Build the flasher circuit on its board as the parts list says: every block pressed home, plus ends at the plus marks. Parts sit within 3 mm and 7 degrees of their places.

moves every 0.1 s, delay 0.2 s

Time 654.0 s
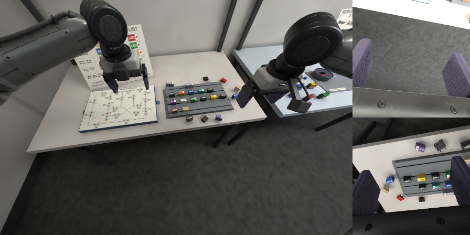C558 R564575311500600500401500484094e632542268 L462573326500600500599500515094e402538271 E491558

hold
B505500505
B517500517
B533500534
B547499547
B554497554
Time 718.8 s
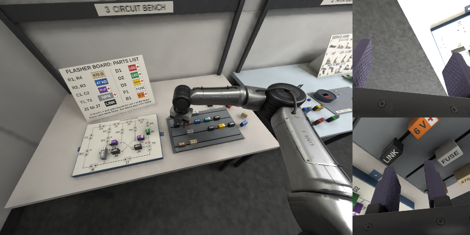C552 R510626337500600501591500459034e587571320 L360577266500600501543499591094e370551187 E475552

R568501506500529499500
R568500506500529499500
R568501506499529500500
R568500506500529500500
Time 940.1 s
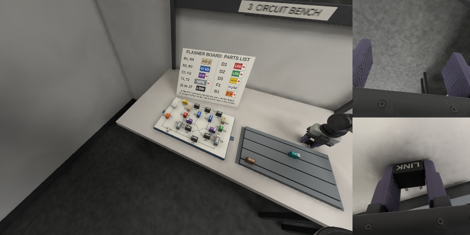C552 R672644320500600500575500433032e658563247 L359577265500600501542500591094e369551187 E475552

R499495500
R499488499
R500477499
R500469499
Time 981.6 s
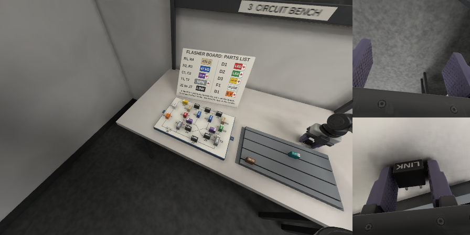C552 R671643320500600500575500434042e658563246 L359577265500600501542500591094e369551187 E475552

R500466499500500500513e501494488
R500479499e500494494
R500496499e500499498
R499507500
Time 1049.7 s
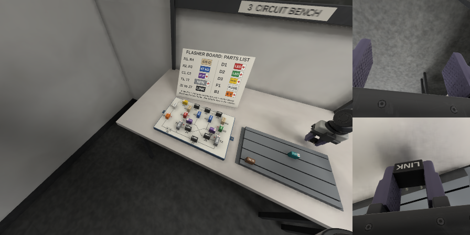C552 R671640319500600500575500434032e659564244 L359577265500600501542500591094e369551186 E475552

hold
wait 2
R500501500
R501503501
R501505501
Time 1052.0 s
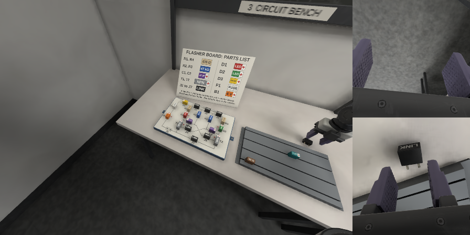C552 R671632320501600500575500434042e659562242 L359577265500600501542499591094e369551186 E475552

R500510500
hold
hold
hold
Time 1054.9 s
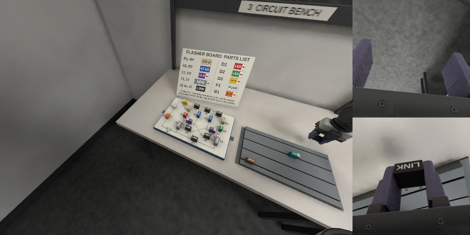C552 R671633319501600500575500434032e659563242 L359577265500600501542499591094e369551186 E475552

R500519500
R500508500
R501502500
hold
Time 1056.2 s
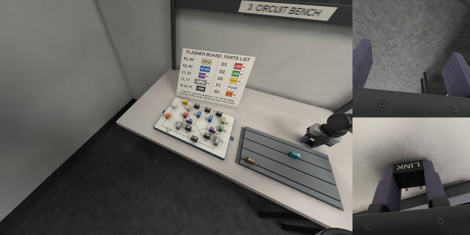C552 R671644320501600500575500434032e658565246 L359577265500600501542500591094e369551186 E475552

R500500500500500500510
hold
hold
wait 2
R500495500
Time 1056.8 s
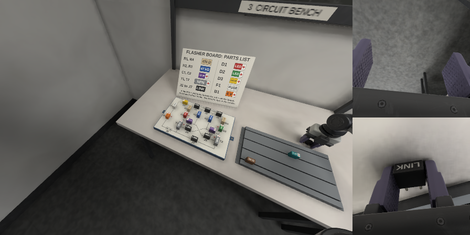C552 R671644320501600500575500434042e658565246 L359577265500600501542500591094e369551186 E475552

R500488500
R500475500
R500465500500500500513
R500469500
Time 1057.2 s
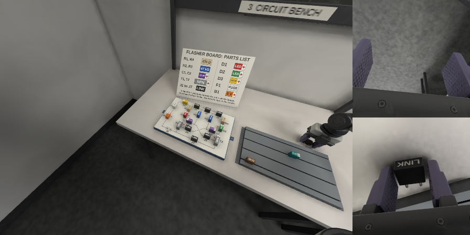C552 R671642320500600500575500434042e658564245 L359577265500600501542500591094e369551186 E475552

R499483499
R499499499
R500510499
R500510500
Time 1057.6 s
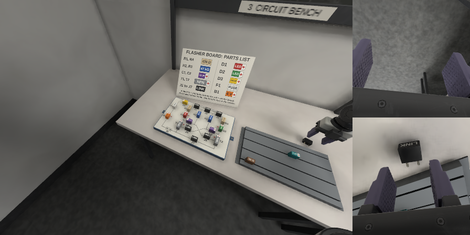C552 R671630320501600500575500434054e659562242 L359577265500600501542499591094e369551186 E475552

hold
hold
R501506500500500500492e500504499
R501512500
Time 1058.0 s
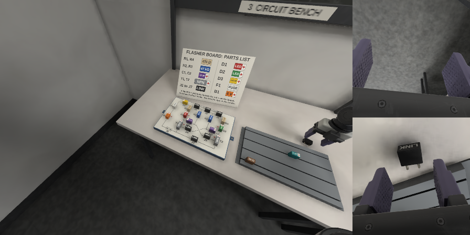C552 R671633320500600500575500434055e659562242 L359577265500600501542500591094e369551187 E475552

R500518500
R500521500
R500520500
R500515500
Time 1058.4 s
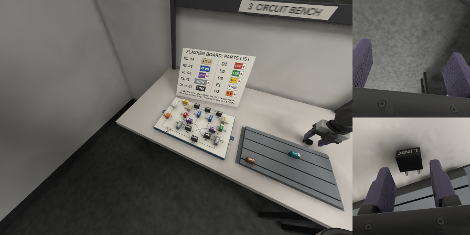C552 R671638319500600500575500434047e659564244 L359576265500600501542500591094e369551187 E475552

R500508500
R500503500500501500460
R500500500500501500460
R500499500500500500460
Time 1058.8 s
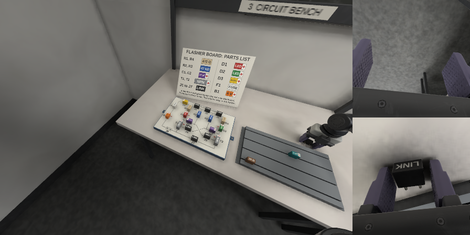C552 R671643319500600500575500434047e658564246 L359576265500600501542500591094e369551187 E475552

hold
R500500500500500500460
R501500500500500500464
hold
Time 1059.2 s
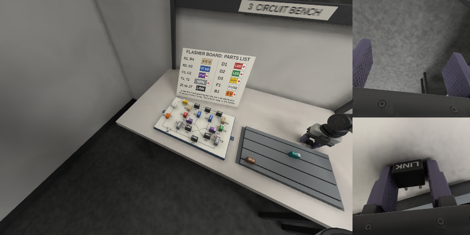C552 R671643319500600500575500434033e658564246 L359576265500600501542500591094e369551187 E475552

hold
R499500500
R499495500
R498488499
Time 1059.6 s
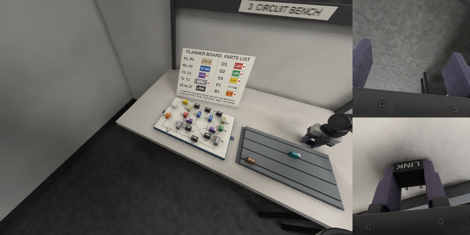C552 R671643319500600500575500434032e658564246 L359576265500600501542500591094e369551187 E475552

R499477499
R500469499
R500473500
R501486501
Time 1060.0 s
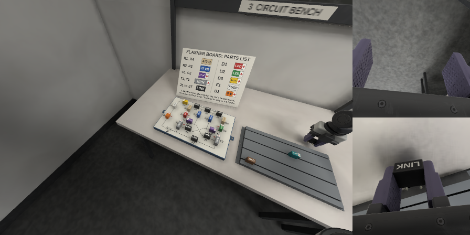C552 R671635319500600500575500434032e659562243 L359576265500600501542500591094e369551187 E475552

R500509501500499500500
R500527501
R500528500
R500518499
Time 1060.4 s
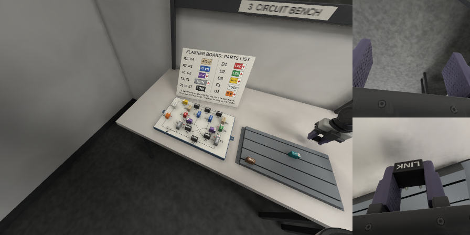C552 R671634319500600500575500434032e659562242 L359576265500600501542499591094e369551187 E475552

R500508500
hold
hold
hold
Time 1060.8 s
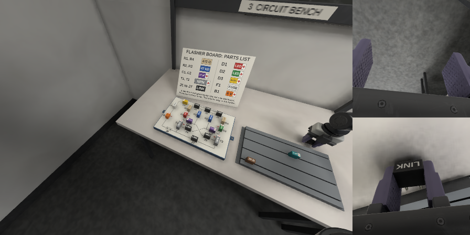C552 R671641320501600500575500434032e658563245 L359576265500600501542500591094e369551187 E475552

R500501500
R500503500
R500505500
R500505500
R500504500
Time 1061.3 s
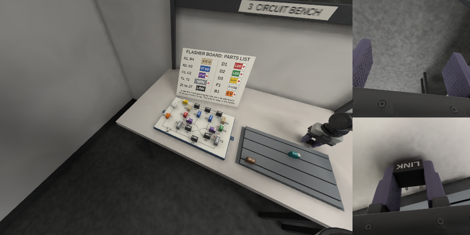C552 R671642320501600500575500434032e658564245 L359576265500600501542500591094e369551187 E475552

hold
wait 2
R500500500500500500510
hold
hold
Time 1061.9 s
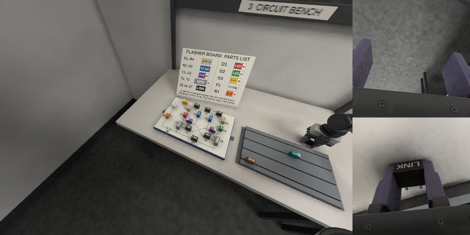C552 R671643320501600500575500434032e658564246 L359576265500600501542500591094e369551187 E475552

hold
hold
hold
R500497500
R500491500e501501496
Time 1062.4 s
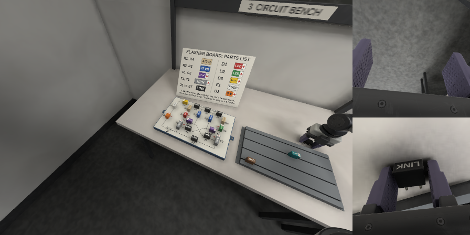C552 R671643320500600500575500434042e658564246 L359576265500600501542500591094e369551187 E475552

R500480500e501498491
R500467500e501495488
R500466500500500500513
R500478500
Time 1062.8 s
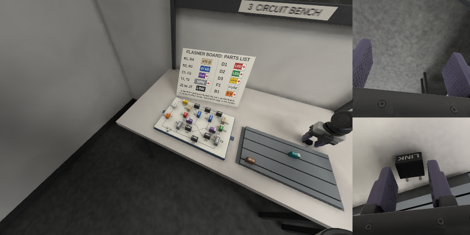C552 R671636319501600500575500434042e659563243 L359577265500600501542500591094e369551187 E475552

R500495500
R499508500
R500511500
hold
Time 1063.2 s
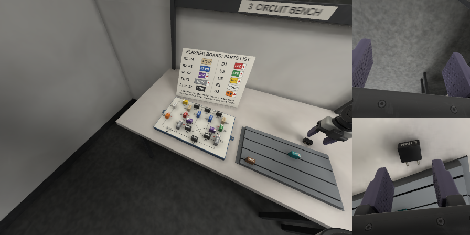C552 R671630320501600501575500434055e659562241 L359576265500600501542500591094e369551187 E475552

hold
hold
R500505500500500500492
R500512500
R500519500
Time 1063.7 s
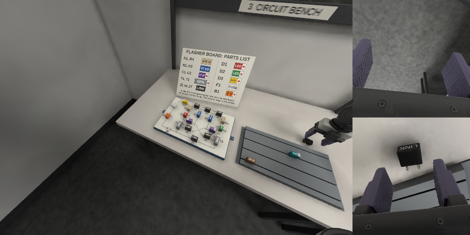C552 R671633320500600501575500434055e659562242 L359576265500600501542500591094e369551187 E475552

R500521500
R500519500
R500515500
R500508500
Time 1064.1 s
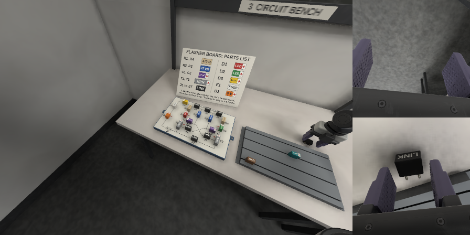C552 R671639320500600500575500434047e658564244 L359576265500600501542500591094e369551187 E475552

R500503500500500500460
R500500500500500500460
R500500500500500500462
hold
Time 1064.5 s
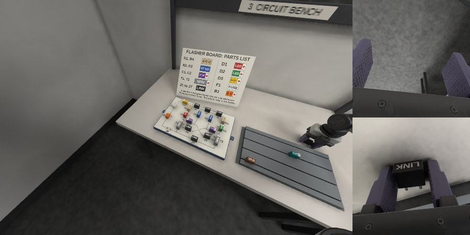C552 R671643320500600500575500434034e658564246 L359576265500600501542500591094e369551187 E475552

R500499500
R500494499
R499488499
R499477499
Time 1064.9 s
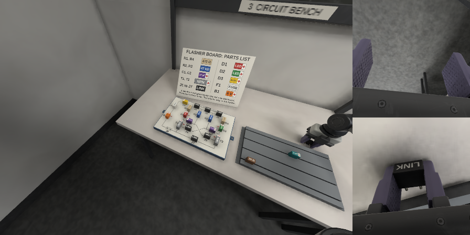C552 R671643320500600500575500434032e658564246 L359576265500600501542500591094e369551187 E475552

R499469500
R501473500
R501486501
R500509501
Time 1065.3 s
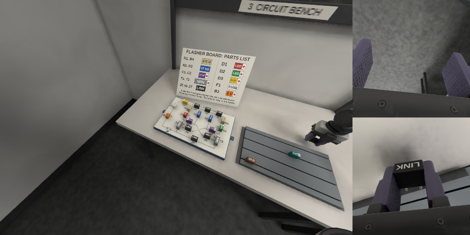C552 R671635319500600501575500434032e659562243 L359576265500600501542500591094e369551187 E475552

R500527501
R500528500e500509507
R500518499
R500508500
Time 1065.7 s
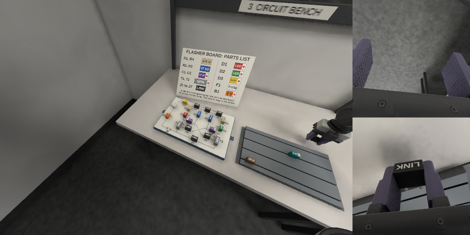C552 R671636320500600500575500434032e658562244 L359576265500600501542500591094e369551187 E475552

hold
hold
hold
hold
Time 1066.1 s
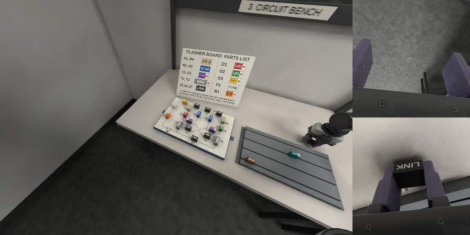C552 R671641320500600500575500434032e658565245 L359576265500600501542500591094e369551187 E475552

R500502500
R501505500
R500506500
R500504500
R500502500
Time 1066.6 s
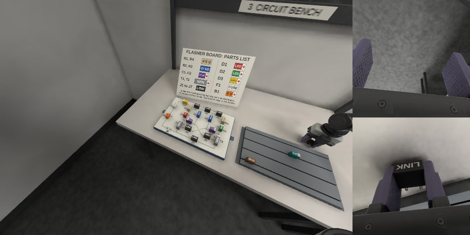C552 R671643320500600500575500434032e658565245 L359576265500600501542500591094e369551187 E475552

hold
hold
R500500500500500500510
hold
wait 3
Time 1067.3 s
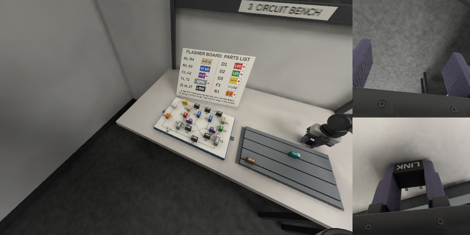C552 R671643320500600500575500434032e658565245 L359576265500600501542500591094e369551187 E475552

hold
hold
R500495500
R500489500
R500476500
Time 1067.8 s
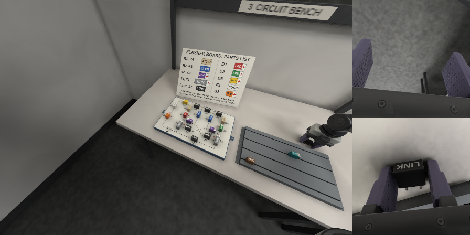C552 R671643320500600500575500434042e658565245 L359576265500600501542500591094e369551187 E475552

R500464500500500500513
R500468500
R500483500
R499500500
